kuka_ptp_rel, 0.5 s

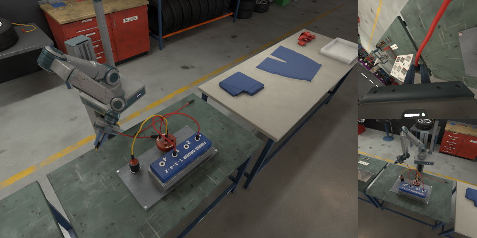R joints 92 49 78 125 82 -85 68, 372 -376 285, -8 -71 -70, 55 56 -62, 14. Torso joints 570. Base. Camera 1025 -706 1117, -36 60 -71, 84 55 4

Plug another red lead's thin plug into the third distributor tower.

PTP_REL {A1 -7.48, A2 -3.93, A3 4.64, A4 3.94, A5 8.59, A6 -4.60, A7 -12.78}
GRIP(0.3)
